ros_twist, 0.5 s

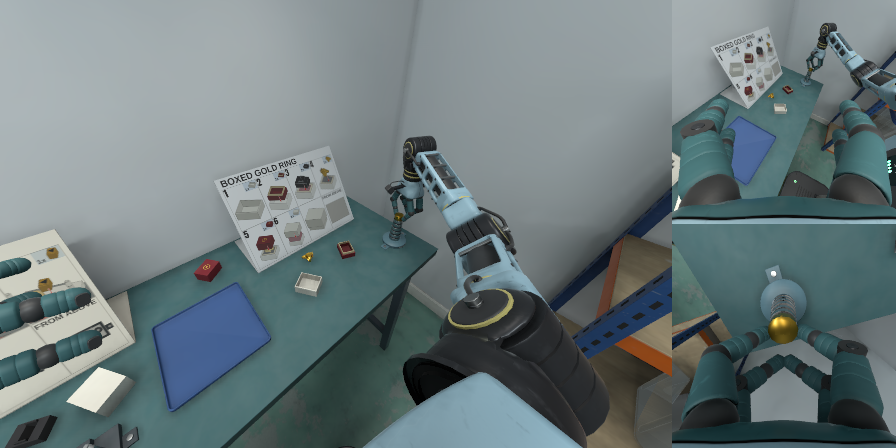R 415 -643 116, 0 -1 -100, 95 -31 0, 23, tips 17 -20 130, 19 19 130, -19 6 126, -19 -6 126. L 368 55 391, 32 -86 -40, -89 -41 17, 112, tips 19 66 131, 19 -66 131, -19 -66 131, -19 66 131. Base. Camera 117 -62 564, 58 -52 -63, -67 -74 0

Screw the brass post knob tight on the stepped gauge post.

right_twist: {linear: {x: 0.022, y: 0.002, z: 0.000}, angular: {x: 0.00, y: 0.00, z: 1.18}}
right_gripper: {position: 0.006}
right_thumb: {thumb_x: 0.004, thumb_y: 0.014, thumb_z: -0.005}
right_index: {index_x: 0.000, index_y: -0.025, index_z: -0.011}
right_middle: {middle_x: 0.000, middle_y: -0.012, middle_z: -0.005}
right_ring: {ring_x: 0.000, ring_y: 0.012, ring_z: -0.005}
left_twist: {linear: {x: 0.000, y: 0.001, z: 0.000}, angular: {x: 0.00, y: 0.00, z: 0.00}}
left_gripper: {position: 0.112}
left_thumb: {thumb_x: 0.000, thumb_y: 0.000, thumb_z: 0.000}
left_index: {index_x: 0.000, index_y: 0.000, index_z: 0.000}
left_middle: {middle_x: 0.000, middle_y: 0.000, middle_z: 0.000}
left_ring: {ring_x: 0.000, ring_y: 0.000, ring_z: 0.000}
cmd_vel: {linear: {x: 0.000, y: 0.000}, angular: {z: 0.002}}
